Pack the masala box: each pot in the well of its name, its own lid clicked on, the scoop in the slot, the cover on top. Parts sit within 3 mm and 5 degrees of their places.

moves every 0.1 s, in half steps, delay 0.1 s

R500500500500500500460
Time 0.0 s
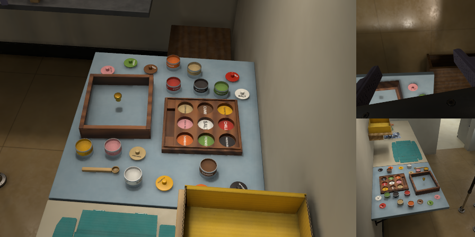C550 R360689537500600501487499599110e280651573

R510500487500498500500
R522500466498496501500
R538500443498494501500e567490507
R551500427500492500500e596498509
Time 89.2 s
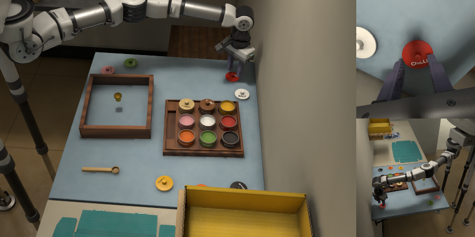C550 R554754522500600500431500572037e465686520

R500500500
R498502501
R495510504
R494520505
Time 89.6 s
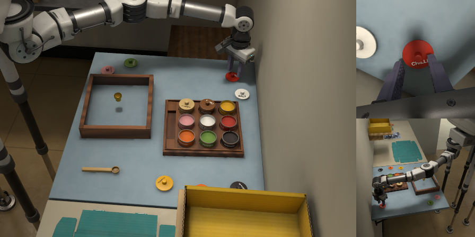C550 R554754522500600500431500572037e464686521

R495524502
R498522501
R500512500
R500504500
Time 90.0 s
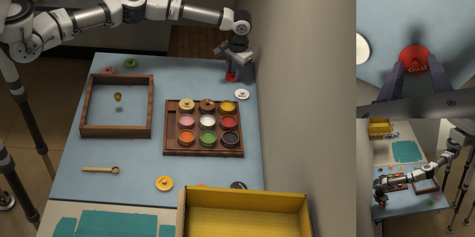C550 R553759522500600500431500572037e464689522

R500502500
hold
R500502500500502500470
hold
R500502500500500500500
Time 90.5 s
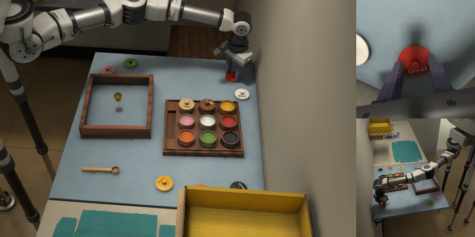C550 R553759522500600500431500573037e464689522

hold
hold
hold
R502498499
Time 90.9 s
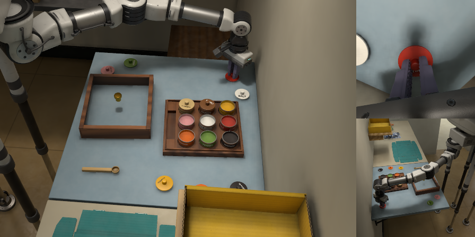C550 R553759522500600500431500573013e464689522

R501480497
R500456491
R497434473
R493428450
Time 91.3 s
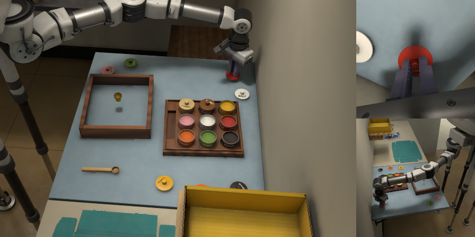C550 R553755522500600500431500573012e463686522

R490438428
R488456414
R487474407
R487486403
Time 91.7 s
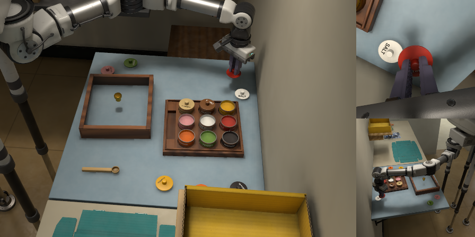C550 R551742507500600500431500573012e462678523

R488494400
R487498398
R486500401
R486502401
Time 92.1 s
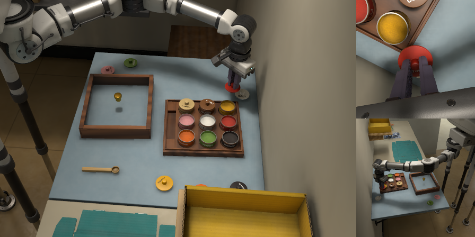C550 R549740486500600500431500573012e465676519

R487502403
R488504409
R490506430
R494508452
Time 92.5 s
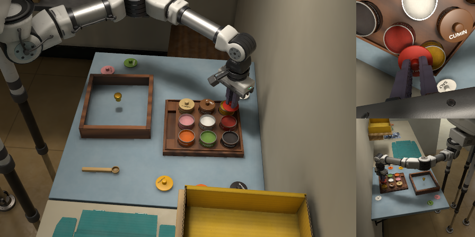C550 R546740465500600500431500573012e469675512

R496506477
R499502492
hold
hold
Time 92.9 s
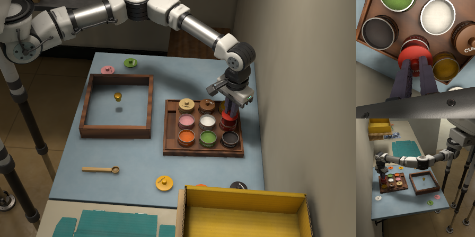C550 R545742458500600500431500573012e470676509

R500510500
R500520500
R500530500
R500534500
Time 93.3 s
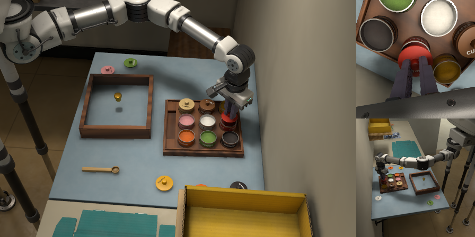C550 R545744458500600500431500573012e471677509

R499538498
R500536500
R500528500
hold
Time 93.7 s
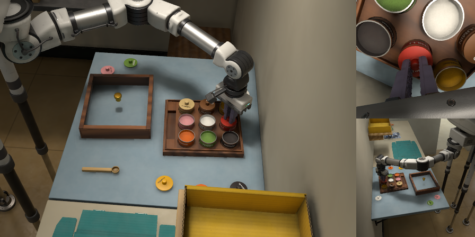C550 R545749458501600500431500573012e471680509

hold
R500506500
R500488500
R500484500
hold
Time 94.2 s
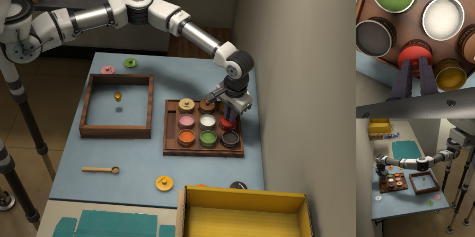C550 R545748458500600500431500573012e471679509

hold
hold
R500508500
R500512500
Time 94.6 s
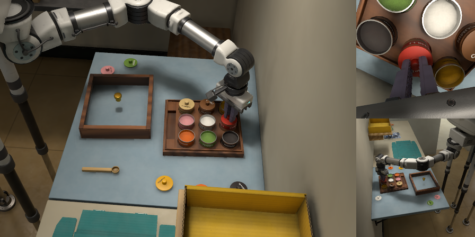C550 R545747458500600500431500573012e471679509

R500510500
hold
hold
R500500500500500500524
hold
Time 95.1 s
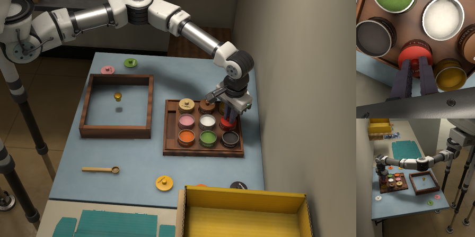C550 R545749458500600500431500573012e471680509

hold
hold
hold
hold
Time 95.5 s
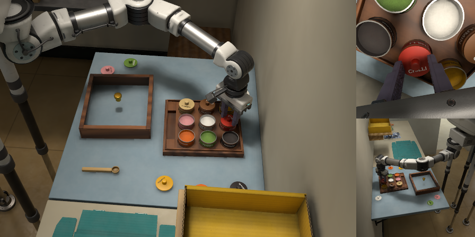C550 R545749458500600500431500573036e471680509

R500496500
R500478491
R503460477
R504462446
R507478413
